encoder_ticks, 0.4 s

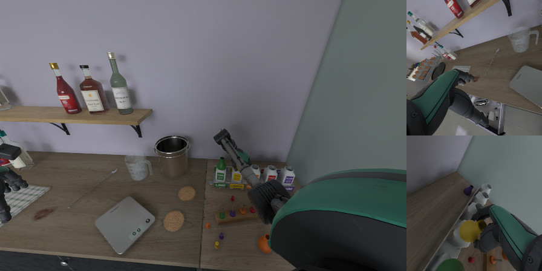R joints 35 28 4 61 -17 -110 100, 440 -555 137, -1 -1 -100, -59 -81 1, 29, tips -4 27 121, 25 73 126, 6 69 125, -10 43 56, -22 41 51. L joints 45 22 -18 97 23 -97 20, 568 207 323, 0 0 -100, -100 0 0, 96, tips 15 12 123, 21 -106 124, 4 -106 125, -13 -107 122, -28 -104 102. Torso joints 430. Base. Head -36 29. Camera 71 -52 656, 71 -51 -48, -58 -81 0
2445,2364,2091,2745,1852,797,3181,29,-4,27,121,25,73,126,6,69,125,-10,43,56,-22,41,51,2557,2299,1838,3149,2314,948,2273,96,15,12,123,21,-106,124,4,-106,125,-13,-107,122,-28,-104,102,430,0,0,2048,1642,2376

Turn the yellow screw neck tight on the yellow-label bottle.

2420,2375,2084,2790,1873,822,3114,33,-4,24,120,25,76,126,6,71,125,-11,43,56,-21,41,51,2558,2298,1837,3145,2314,949,2272,96,15,12,123,21,-106,124,4,-106,125,-13,-107,122,-28,-104,102,430,0,0,2048,1643,2377
